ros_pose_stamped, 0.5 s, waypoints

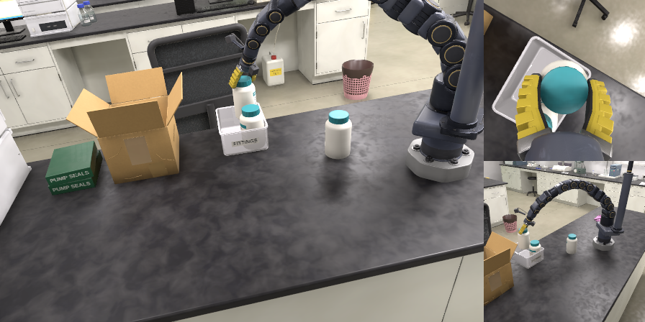R 605 60 193, 47 -17 -86, -35 -94 -1, 52. Camera -95 979 644, 53 -65 -55, -81 -57 -11
pose: {position: {x: 0.6050, y: 0.0597, z: 0.1934}, orientation: {x: 0.949, y: -0.175, z: 0.258, w: 0.043}}
gripper: {position: 0.0523}

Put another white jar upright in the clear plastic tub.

pose: {position: {x: 0.6036, y: 0.0522, z: 0.1365}, orientation: {x: 0.949, y: -0.175, z: 0.258, w: 0.043}}
gripper: {position: 0.0425}
